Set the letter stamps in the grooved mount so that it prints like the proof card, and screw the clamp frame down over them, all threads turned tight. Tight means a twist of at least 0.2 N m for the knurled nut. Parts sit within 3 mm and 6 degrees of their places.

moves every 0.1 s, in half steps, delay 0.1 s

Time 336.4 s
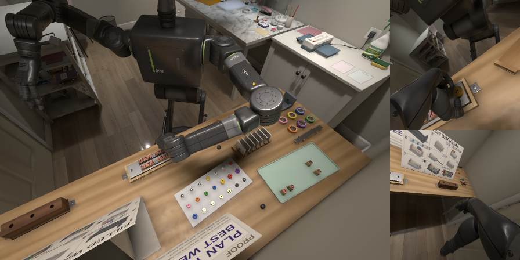C554 R364614375500600500485500401096t515488623i521606624m504606625r487607622l472604602e347576474 L476669347498600503550504413016t517475607i517432608m506457574r490460566l479461560e555598345

L543500525
L520500541i500502499e522492508
L483498531t500501500e489492496
L456498504e461498485
L461498474e459504485
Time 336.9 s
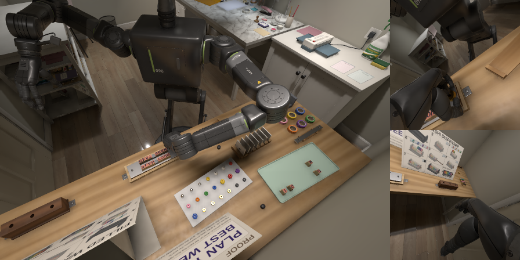C554 R364613375500600500485500401096t515488623i521606624m504606625r487607622l472604602e347576474 L481669351498600503550504413016t517475606i517431608m506457574r490460566l479461560e560598347

L484500458e474506490
L519500470t498497499
L546500498t500499500
L543498525
L518498542
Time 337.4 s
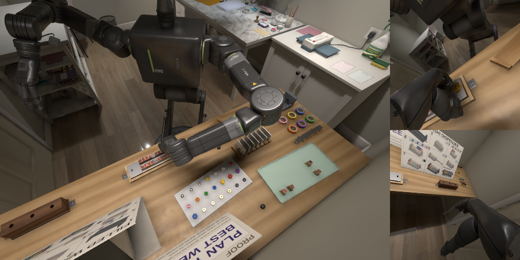C554 R363614375500600500484500401096t515488623i521606624m504606625r487607622l472604602e347576474 L479669345498600503550504413017t517475606i517429608m506457574r490460566l479461560e558598346

L483498529i501504499
L458500503i500501500e461498485
L455500486
L469500487
Lt497497499
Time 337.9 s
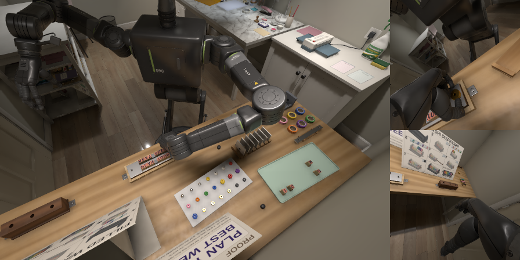C554 R364614375500600500485500401096t515488623i521606624m504606625r487607622l472604602e347576474 L477669349498600503550504414018t519477607i517431608m506457574r490460566l479461560e556598346

hold
L502498502t499498499
hold
hold
L513498481
